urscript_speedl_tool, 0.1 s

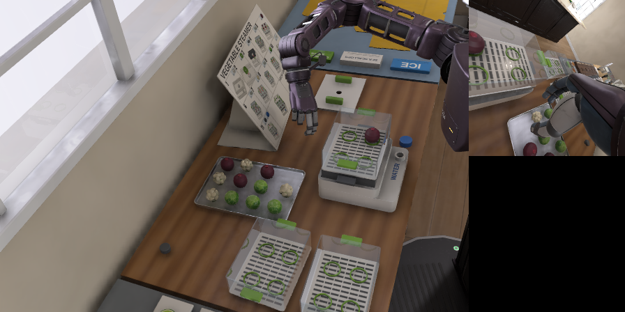R 77 872 1045, -11 99 0, 22 3 -97, 45, tips 12 11 105, 20 68 106, 5 68 105, -8 34 56, -18 32 50. Base. Camera 1057, -9 67 73, 99 13 0

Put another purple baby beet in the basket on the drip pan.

speedl(in_tool([-0.164, -0.054, 0.143, -0.10, -0.35, -0.27]), a=5)
rq_move(113)
set_thumb([0.000, 0.000, 0.000])
set_index([0.000, 0.000, 0.000])
set_middle([0.000, 0.000, 0.000])
set_ring([0.000, 0.000, 0.000])
set_little([0.000, 0.000, 0.000])
set_base([0.000, 0.000, 0.00])
